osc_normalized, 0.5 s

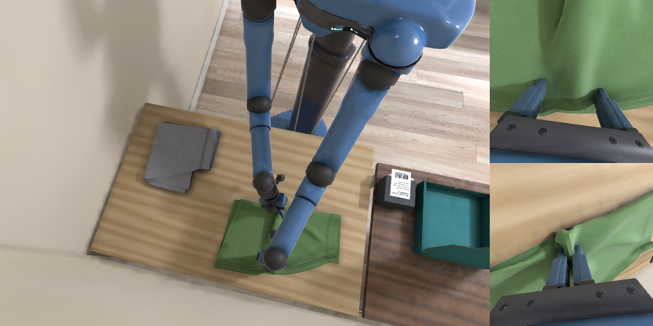R 487 209 28, 6 46 -89, -38 83 40, 12. L 661 289 17, 0 0 -100, -41 91 0, 80. Base. Camera 736 248 1280, -25 -21 -94, -61 79 -2

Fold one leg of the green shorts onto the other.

[0.000, 0.000, 0.000, 0.000, 0.000, 0.000, 0.87, -0.004, 0.004, -0.002, 0.000, 0.000, 0.000, -0.43, 0.000, 0.000, 0.000]
